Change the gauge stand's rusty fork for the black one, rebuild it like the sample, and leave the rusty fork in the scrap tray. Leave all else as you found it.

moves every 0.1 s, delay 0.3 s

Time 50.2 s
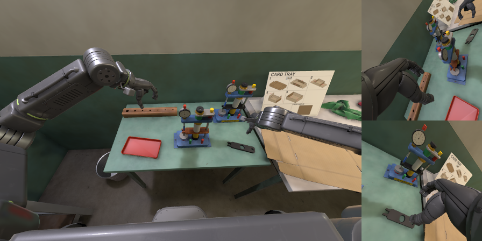C550 R583614339500600502547498588056t513505604i520574605m505574605r492534555l482533549e624552264 L467581343500600500438500421056t513495605i520427605m505427605r492467555l482467550e392560287 E497550

R458453508e473441534
R450461510499500499500e464443538
R440472512499497500500e454445541
R435482514499495500500e447448540
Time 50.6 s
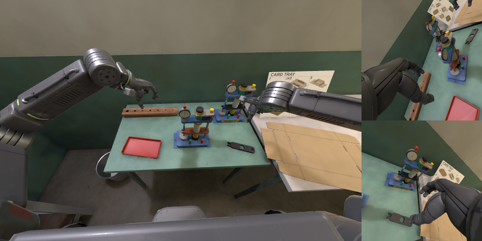C550 R574594341500600501551500586056t513505604i520574605m505574605r492534555l482533549e619537273 L467581343500600500439500421056t513495605i520427605m505427605r492467555l482467550e392560287 E497550

R433489514500495500500e441456539
R433492514500494500500e438463535
R433494514501494501500e440474531
R436497513501495501500e443485529
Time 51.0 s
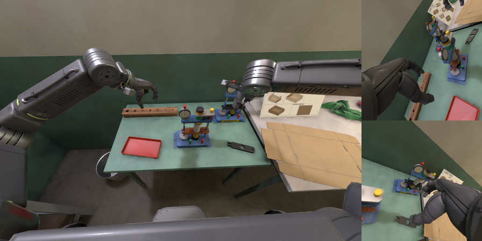C550 R554585345500600500548500588056t513505604i520574605m505574605r492534555l482533549e602519286 L467581343500600500439500421056t513495605i520427605m505427605r492467555l482467550e392560287 E497550

R446505511501498501500e450498527
R459515508500503501500e456506525
R475525505500508501500e463506519
R489529502500511501500e469505514
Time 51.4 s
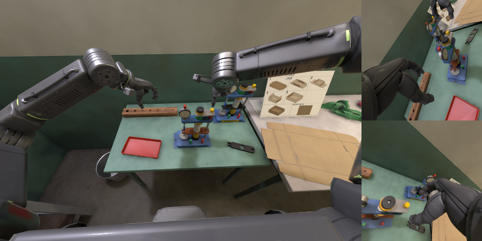C550 R532584350501600500543500590056t513505604i520574605m505574605r492534555l482533549e583512296 L468581343500600500439500421056t513495605i520427605m505427605r492467555l482467550e393560287 E497550

R497525499501509500500e478504510
R501517499501507500500e487505507
R501510498
hold
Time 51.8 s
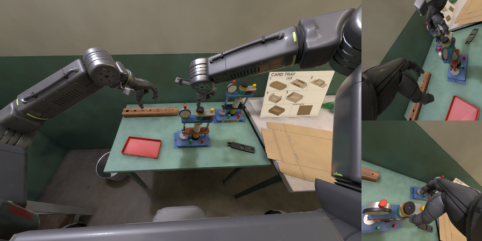C550 R524592352500600500551500586056t513505604i520574605m505574605r492534555l482533549e572513302 L468581343500600500439500421056t513495605i520427605m505427605r492467555l482467550e393560286 E497550

hold
hold
hold
hold
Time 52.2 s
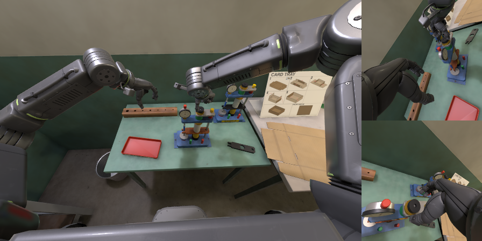C550 R523595352500600500555500584056t513505604i520574605m505574605r492534555l482533549e570514303 L468581343500600500439500421056t513495605i520427605m505427605r492467555l482467550e393560287 E497550

R501499499
R502499499 L502499499
L503499499
R502500499
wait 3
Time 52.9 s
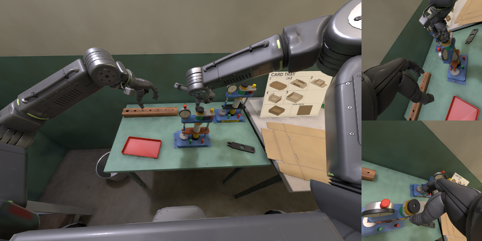C550 R524595352500600500555500584056t513505604i520574605m505574605r492534555l482533549e571514303 L468581343500600500438500421056t513495605i520427605m505427605r492467555l482467550e393560287 E497550

R501501499t500504500i500496500m500497500
R501504499t500506500i500494500m500495500
R501509499t500506500i500494500m500495500
R500513499t500505500i500494500m500495500
R500513499t500504500i500495500m500495500
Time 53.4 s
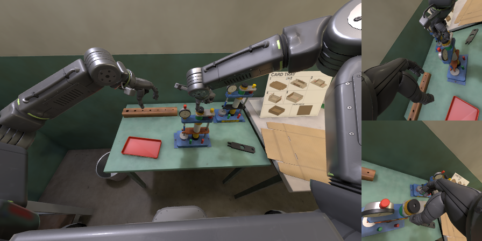C550 R524596352500600500555500584050t513508604i520570605m505571605r492534555l482533549e571515303 L468581343500600500438500421056t513495605i520427605m505427605r492467555l482467550e393560287 E497550

R500510499t500504500i500495500m500495500
R501506499t500504500i500496500m500495500
Rt500504500i500496500m500495500
Rt499504500i500496500m500495500
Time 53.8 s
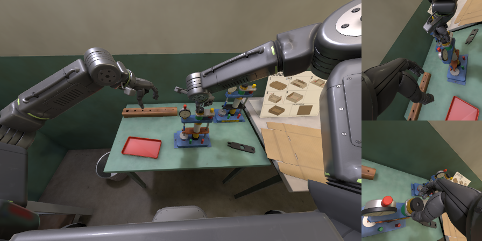C550 R524600352500600500555500584038t513513604i520564605m505565605r492534555l482533549e570517304 L468581343500600500439500421056t513495605i520427605m505427605r492467555l482467550e393560287 E497550

Rt499500500i500496500m500495500
Rt500499500i500499500m500498500
Rt501511498i500496499m500496498r500500499
Rt502523495i499492498m500491497r500500498l501501498
Rt502530490i499487496m500487495r500500497
